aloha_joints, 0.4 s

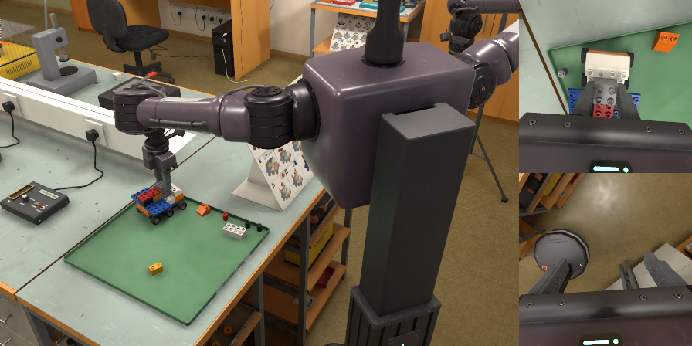R joints -6 117 -3 106 -73 24 110, 388 -476 301, 0 0 -100, 0 -100 0, 110. L joints 82 54 -104 70 -69 2 -139, 523 404 96, 0 0 -100, -91 -42 -1, 30. Torso joints 813. Base. Camera -724 498 970, 78 -25 -57, -32 -95 -3
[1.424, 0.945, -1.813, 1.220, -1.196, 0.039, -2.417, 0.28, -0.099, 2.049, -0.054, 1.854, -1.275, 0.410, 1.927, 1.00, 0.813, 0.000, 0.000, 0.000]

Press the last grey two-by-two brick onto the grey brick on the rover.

[1.431, 0.961, -1.808, 1.250, -1.204, 0.030, -2.406, 0.01, -0.081, 2.045, -0.067, 1.856, -1.279, 0.410, 1.921, 1.00, 0.813, 0.000, 0.000, 0.000]
